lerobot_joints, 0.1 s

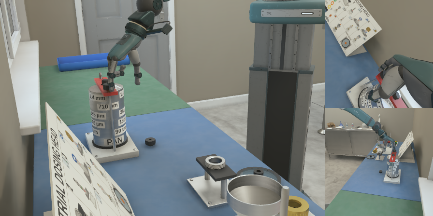R joints 26 64 64 15 0, 725 -314 227, -1 0 -100, 90 -44 -1, 47, tips 15 4 125, 15 89 126, 6 43 74. Torso joints 830. Base. Camera 1553 210 494, -85 -42 -33, -43 90 -4
{"j1.pos": 26.4, "j2.pos": 64.3, "j3.pos": 64.1, "j4.pos": 15.1, "j5.pos": -0.1, "grip.pos": 49, "thumb_x.pos": 15.1, "thumb_y.pos": 4.5, "thumb_z.pos": 124.5, "index_x.pos": 15.4, "index_y.pos": 89.2, "index_z.pos": 126.0, "middle_x.pos": 6.1, "middle_y.pos": 43.4, "middle_z.pos": 74.1, "t1.pos": 829.8, "forward.pos": 0.0, "left.pos": 0.0, "turn_left.pos": 0.0}

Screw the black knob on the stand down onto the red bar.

{"j1.pos": 27.4, "j2.pos": 67.3, "j3.pos": 58.0, "j4.pos": 17.7, "j5.pos": 0.0, "grip.pos": 49, "thumb_x.pos": 15.0, "thumb_y.pos": 4.6, "thumb_z.pos": 124.5, "index_x.pos": 15.5, "index_y.pos": 89.1, "index_z.pos": 126.0, "middle_x.pos": 6.6, "middle_y.pos": 43.5, "middle_z.pos": 74.4, "t1.pos": 829.9, "forward.pos": 0.0, "left.pos": 0.0, "turn_left.pos": 0.0}
